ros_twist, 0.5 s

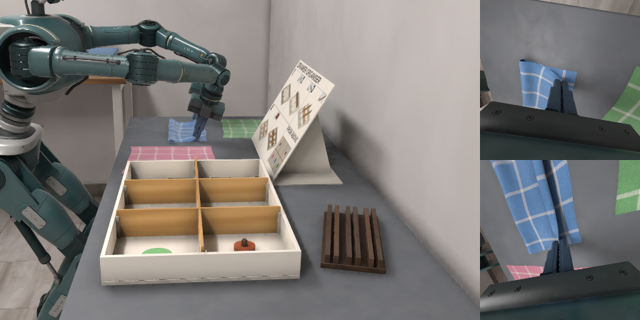R 505 -40 828, -31 16 -94, 95 -2 -32, 2. L 505 179 827, -35 -10 -93, 94 -3 -35, 2. Base. Camera 479 -1769 1321, 9 94 -32, 100 -9 2

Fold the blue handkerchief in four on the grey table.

right_twist: {linear: {x: 0.006, y: -0.004, z: 0.039}, angular: {x: -0.02, y: 0.00, z: 0.00}}
right_gripper: {position: 0.052}
left_twist: {linear: {x: 0.010, y: 0.003, z: 0.043}, angular: {x: 0.00, y: 0.00, z: 0.00}}
left_gripper: {position: 0.052}
cmd_vel: {linear: {x: 0.000, y: 0.000}, angular: {z: 0.000}}
